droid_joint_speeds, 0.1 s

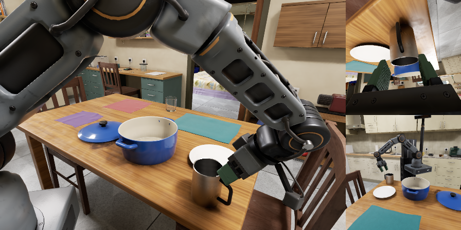R joints 93 43 85 30 72 47, 120 -481 907, 48 25 -84, -44 90 1, 58. Torso joints 478. Camera -204 -248 1191, 91 -21 -36, -22 -98 2

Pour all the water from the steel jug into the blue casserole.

[-0.02, 0.23, 0.00, 0.05, -0.21, -0.10, 0.39, 0.001]
